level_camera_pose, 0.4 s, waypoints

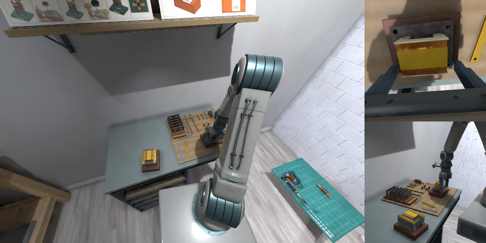R 217 681 468, 0 100 0, 96 0 29, 104. Base. Camera 749, 0 73 68, 100 0 0
R554670367500600500596500529104 B500500500

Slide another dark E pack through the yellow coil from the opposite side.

R552657368500600500596500529108
